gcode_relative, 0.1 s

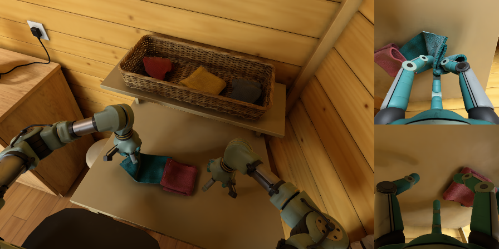R 503 -224 71, 0 17 -99, -3 98 17, 76, tips 0 -46 147, 39 23 146, -40 23 147. L 481 100 109, 1 -6 -100, -22 97 -6, 10, tips 0 10 148, 12 -7 148, -13 -8 149. Base. Camera 118 -174 874, 60 13 -79, 29 -95 7

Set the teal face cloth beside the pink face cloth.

T1 G91 G1 X0.0 Y0.0 Z0.0 A0.0 B0.0 C0.0 S75.8
T2 G91 G1 X0.6 Y-5.0 Z0.2 A1.3 B0.5 C0.0 S0.0
